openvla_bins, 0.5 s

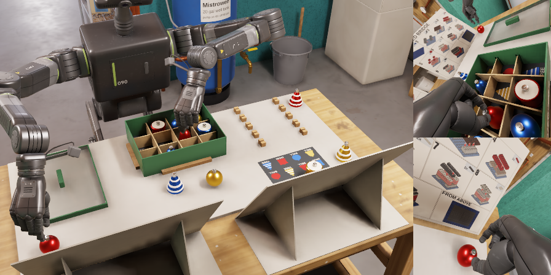R -390 222 1147, 1 81 59, 4 59 -81, 18, tips 15 24 124, 15 70 126, 6 44 74, -10 40 66, -21 39 60. L -68 -31 1474, 0 80 61, 39 -56 73, 1, tips 15 -35 124, 16 -57 126, 6 -45 63, -10 -42 56, -22 -42 51. Base. Camera 1852, -1 -78 -63

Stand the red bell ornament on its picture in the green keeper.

128 132 132 128 128 128 40 129 130 128 128 126 128 128 128 128 128 128 128 128 128 128 129 131 130 128 128 128 0 128 130 128 127 126 129 128 128 128 128 127 128 128 128 128 128 128 128
